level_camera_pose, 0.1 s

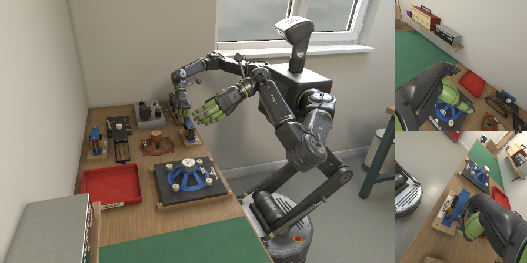R -50 608 1214, 0 100 1, 23 1 -97, 0, tips 17 36 106, 19 56 108, 6 44 65, -10 41 57, -21 40 52. L 22 376 836, -77 56 31, 36 -1 93, 96, tips 15 12 123, 21 -106 124, 4 -106 125, -13 -107 122, -28 -104 102. Base. Camera 698, 1 49 87, 100 -2 0
R487652553500600501523501403000t500500500i500500500m500500500r500500500l500500500 L506594459423556531536499593096t500500500i500500500m500500500r500500500l500500500 B500500500

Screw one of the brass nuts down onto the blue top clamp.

R488652554500600500483500402000t503519488i504481486m500501498r500500499l500501498
